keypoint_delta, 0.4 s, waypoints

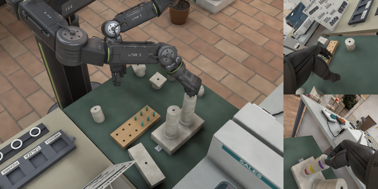R 176 855 707, 7 100 -3, 93 -7 -37, 0, tips 14 30 104, 14 47 106, 6 37 53, -8 36 47, -18 35 43. L -112 936 858, 0 100 0, -23 0 97, 59, tips 13 -4 104, 20 -75 106, 5 -75 106, -9 -34 55, -19 -34 49. Base. Camera 1067, 0 77 63, 100 0 0

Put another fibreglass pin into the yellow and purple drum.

R500500501495500501505500497t500495500i499504500r500500500l500500500 L501500501498499504500499495t500500500i500500500m500500500r500500499l501500499 B500500500
